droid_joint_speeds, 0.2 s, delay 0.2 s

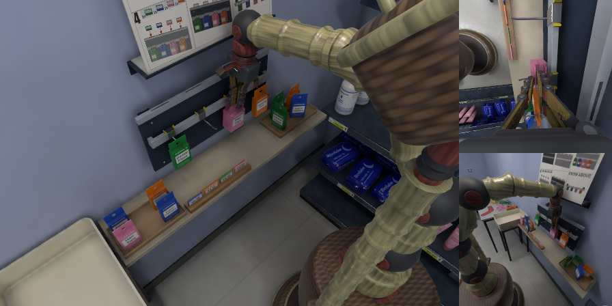R joints -23 1 24 76 0 70 89, 584 237 267, 15 7 -99, 90 40 16, 8. Torso joints 23. Base. Camera -162 465 935, 62 -16 -77, -29 -96 -3

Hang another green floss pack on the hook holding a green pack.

[0.18, -0.02, -0.03, 0.01, 0.06, 0.12, -0.83, 0.89, 0.000, 0.000, 0.000, 0.00]
